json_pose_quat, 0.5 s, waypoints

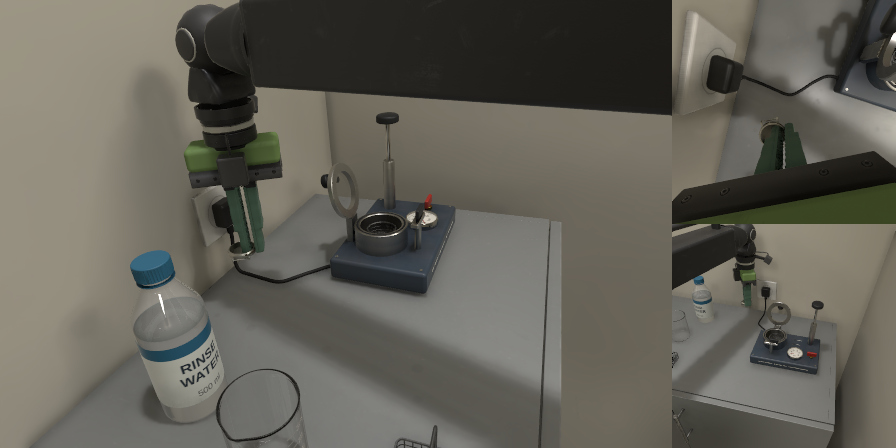R 506 -757 951, 0 0 -100, -97 24 0, 6. Camera 554 -229 1239, -27 -84 -47, -93 35 -9
{"arm": {"position": [0.506, -0.757, 0.951], "rotation": [0.001, -0.618, 0.786, 0.001], "gripper": 0.006}}

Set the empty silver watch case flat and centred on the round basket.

{"arm": {"position": [0.430, -0.720, 0.951], "rotation": [0.001, -0.334, 0.942, 0.001]}}
